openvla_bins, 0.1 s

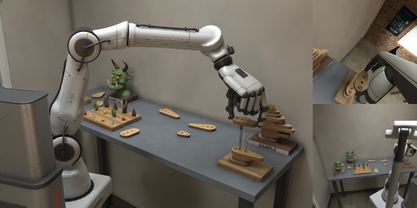R 306 49 1189, 5 92 38, 75 22 -62, 56, tips 21 13 177, 21 117 178, 9 64 91, -15 60 82, -31 58 74. Base. Camera 1513, -1 -94 -35

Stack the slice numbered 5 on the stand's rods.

128 129 128 128 128 128 77 128 128 128 128 128 128 128 128 128 128 128 128 128 128 128 128 128 128
